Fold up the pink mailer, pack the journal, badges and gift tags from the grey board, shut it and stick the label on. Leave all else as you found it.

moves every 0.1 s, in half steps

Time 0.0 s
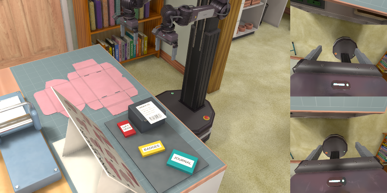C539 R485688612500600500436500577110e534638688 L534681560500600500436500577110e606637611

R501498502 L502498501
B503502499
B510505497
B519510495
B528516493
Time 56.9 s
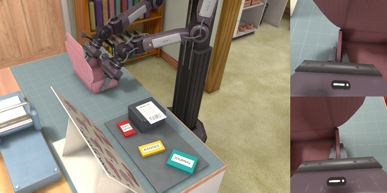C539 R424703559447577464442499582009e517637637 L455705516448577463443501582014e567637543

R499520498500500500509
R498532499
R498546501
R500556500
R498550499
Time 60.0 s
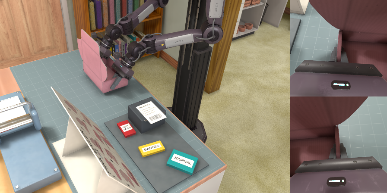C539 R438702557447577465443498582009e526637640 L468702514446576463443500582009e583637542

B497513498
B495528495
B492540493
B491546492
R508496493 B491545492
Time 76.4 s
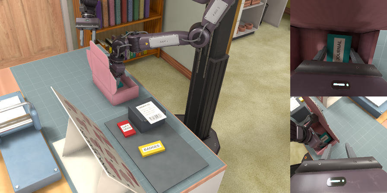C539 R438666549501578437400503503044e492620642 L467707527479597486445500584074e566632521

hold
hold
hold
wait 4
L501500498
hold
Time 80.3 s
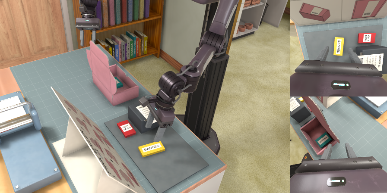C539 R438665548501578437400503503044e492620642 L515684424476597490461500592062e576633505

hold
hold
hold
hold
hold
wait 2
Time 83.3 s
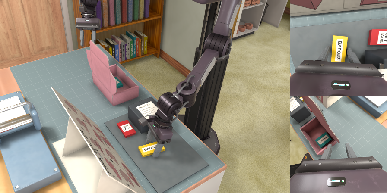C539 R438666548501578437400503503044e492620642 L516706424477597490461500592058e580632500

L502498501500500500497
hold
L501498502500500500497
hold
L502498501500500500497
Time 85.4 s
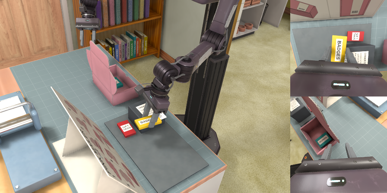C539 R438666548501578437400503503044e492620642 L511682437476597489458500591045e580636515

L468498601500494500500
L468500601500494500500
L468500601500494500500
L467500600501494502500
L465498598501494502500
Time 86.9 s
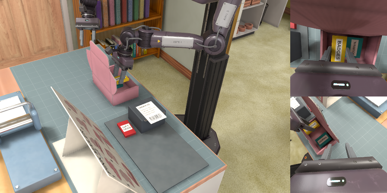C539 R438666549501578437400503503044e492620642 L477688511478596485445501584045e580635513

hold
hold
hold
L500498500
hold
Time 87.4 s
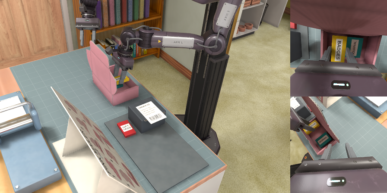C539 R438666549501578437400503503044e492620642 L477688511478596485445500584045e580635513

hold
hold
L504532499
L504564499
L504572499
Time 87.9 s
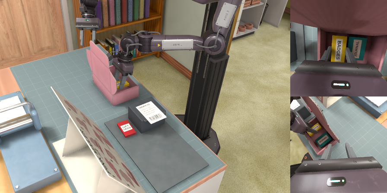C539 R438665549501578437400503503044e492620642 L477695511478597485445500584045e580635514

L502562499500500500500
L502546499
L504528499500500500511
L504512501
hold
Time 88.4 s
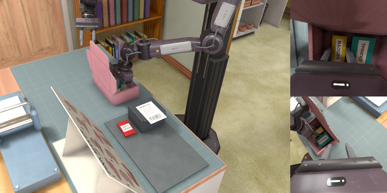C539 R438666549501578437400503503044e492620642 L477707511479597485445501584045e578635515

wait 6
L504500499
hold
hold
hold
L504456499
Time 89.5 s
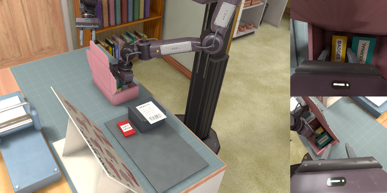C539 R438666549501578437400503503044e492620642 L477707511479597485445501584056e578635515

L503414497
L507404494
L514416483502500499508
L529444456501502498500
L544472431501504498515
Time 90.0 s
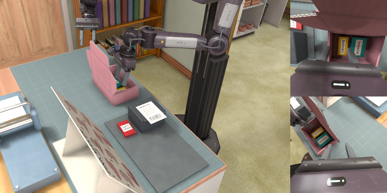C539 R438666549501578437400503503044e492620642 L481685504479597486446500584056e583636514

L553486419503502497500
L556488416503502495520
L553488418501504496500
L548490417501502496507
L531494414503502495500
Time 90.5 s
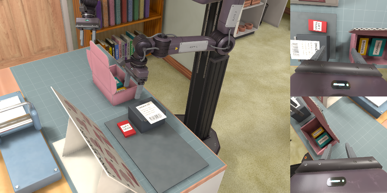C539 R438665549501578437400503503044e492620642 L495682480483598489448500586086e589637518

L510498409503502497507
L493502408501502498500
L484506405501504496507
L482506403501502496500
L484502413501502498500
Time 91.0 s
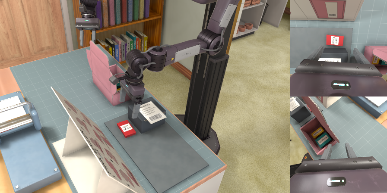C539 R438666548501578437400503503044e492620642 L491684454486599492451500587100e575634511

L493500448
L499498484
hold
hold
hold
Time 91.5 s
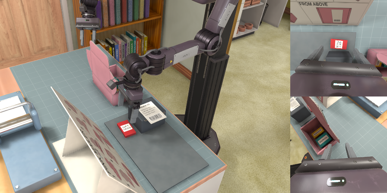C539 R438665549501578437400503503044e492620642 L490684450486599492451500587100e572632507

hold
hold
L502500499
L502500501
hold
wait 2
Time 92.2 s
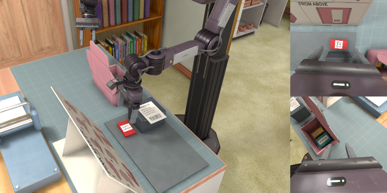C539 R438665549501578437400503503044e492620642 L490684450486599492451500587100e572632507

L502536501500500500503
L501572502
L502582499
L502572499
L504556501
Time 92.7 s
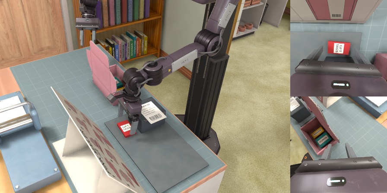C539 R438666549501578437400503503044e492620642 L490699450487599492451500587103e572631504

L502536501
L502516501
hold
hold
L502498499500500500497
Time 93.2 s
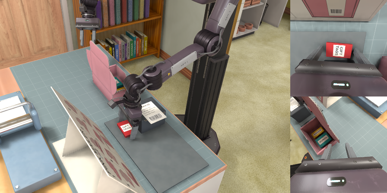C539 R438666549501578437400503503044e492620642 L490706450486599492451500587103e571631504

L502498499500500500496
hold
hold
L502498501500500500497
hold
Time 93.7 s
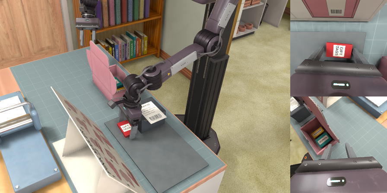C539 R438666549501578437400503503044e492620642 L490706450486599492451500587096e571631503

L502498501500500500497
hold
L502498501500500500497
hold
L502498499500500500497
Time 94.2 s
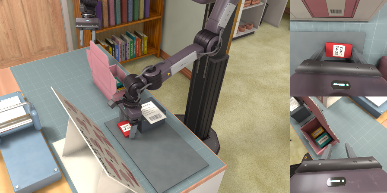C539 R438666549501578437400503503044e492620642 L490706450487599492451500587090e571631503

hold
L504498499500500500497
L504500501
L502500501501500502497
hold
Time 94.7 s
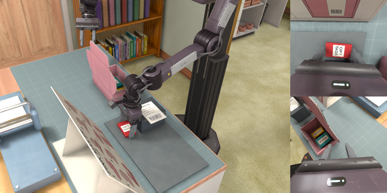C539 R438666549501578437400503503044e492620642 L490706450486599492451500587082e571631503

L502498501500500500497
hold
hold
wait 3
L502496501
hold
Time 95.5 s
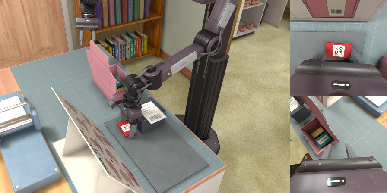C539 R438666548501578437400503503044e492620642 L490706450486599492451500587081e571631504

hold
hold
L502452501
L502406501
L504396507
L508410519
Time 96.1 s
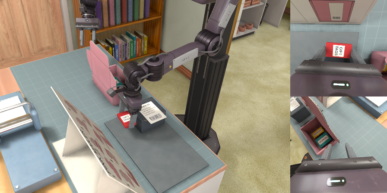C539 R438666548501578437400503503044e492620642 L490693450486599492451500587081e573632507

L512440548
L520472580
L525490597500498500500
L523496604500496500500
L508498602
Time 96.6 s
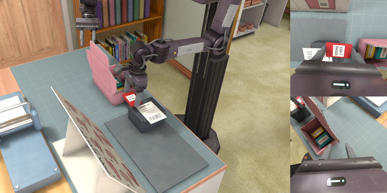C539 R438666549501578437400503503044e492620642 L495682472486599492450500587081e583637517

L487498596502498499500
L465500592502496499500
L449502588500496500500
L444504586
L445506587500498500500
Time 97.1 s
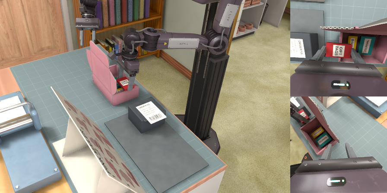C539 R438666548501578437400503503044e492620641 L484682498487599491448501585081e581636517

L447512589
L447518589502498501500
L449522588502498501500
L453520581501498502500
L473510548
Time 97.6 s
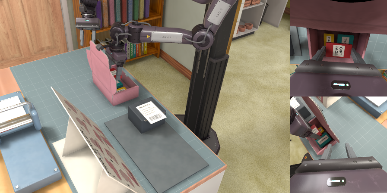C539 R438666549501578437400503503044e492620642 L469688523487599491445501584081e567632520

L494502514
L504498499
hold
hold
hold
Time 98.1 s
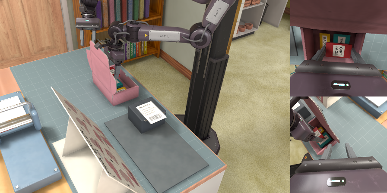C539 R438665548501578437400503503044e492620642 L468688524487599491445500584081e566632520

L501542502
L502580501e487494498
L504572499e486494494
L503544497500500500511e487494498
L504520501e492496500
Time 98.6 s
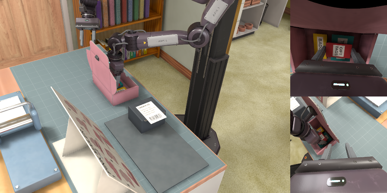C539 R438666549501578437400503503044e492620642 L468702525487599491445500584081e564631520

L504504501
hold
hold
hold
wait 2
L502498499
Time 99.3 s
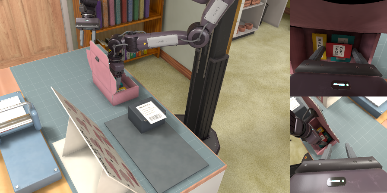C539 R438666549501578437400503503044e492620642 L468704525487599491445501584092e564631520

hold
hold
L502454499
L505412496501500502491
L518410482500506506500
L533432465497514511474
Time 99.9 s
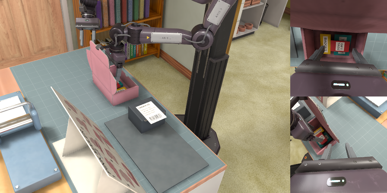C539 R438666549501578437400503503044e492620642 L470688522483598491448499586088e568633519

L548452444497522518500
L558468428496530522467
L561474423494532523500
L559470424495532525490
L545458428494538529500
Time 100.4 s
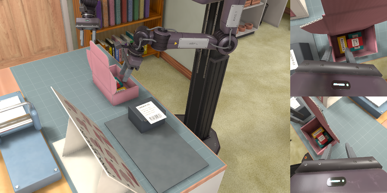C539 R438665548501578437400503503044e492620642 L485678503460592496476494597042e593638520

L532450434492538529500e516500566
L519468459495522518500e497498524
Le498500473
L503500495500502500500e503500447
Le504498443
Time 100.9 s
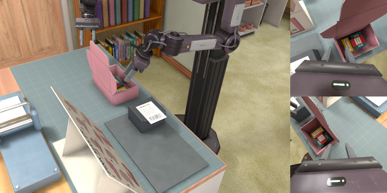C539 R438666549501578437400503503044e492620641 L487672496450586500492495600042e596638522

L503498497500500500497e504496443
L506476477498516513497e500496458
L508450450495536526510e494496464
L495460433497554524500e463486424
L480486427500564513500e441462365
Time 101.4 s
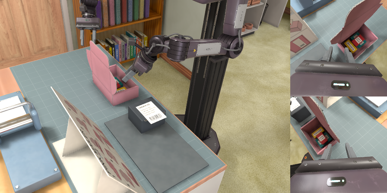C539 R438665549500578437400503503044e492620642 L486665484440578516523499597039e595636507

L483496444503546503505e456460388
L496498474
L504498501500504500500
hold
hold
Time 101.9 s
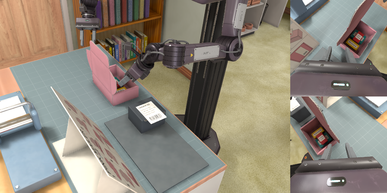C539 R438665548501578437400503503044e492620642 L485665479442578525537498593044e590631493

hold
hold
hold
hold
hold
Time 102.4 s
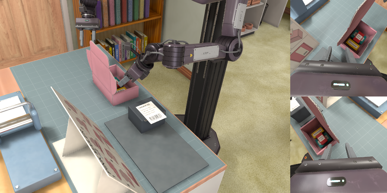C539 R438666548501578437400503503044e492620642 L485665479442578525537498593044e589631493

hold
hold
L502498501
hold
hold
